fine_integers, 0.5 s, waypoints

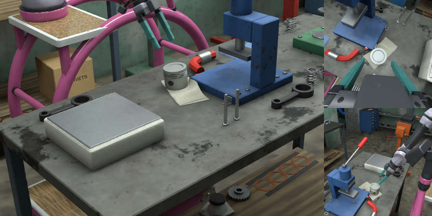R 101 467 151, -17 48 -86, 94 34 0, 80. Camera 1138 1729 756, -56 -69 -46, -77 64 -3
10110,46691,15086,-15320,-21837,-4259,8000

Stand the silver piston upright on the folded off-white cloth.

done
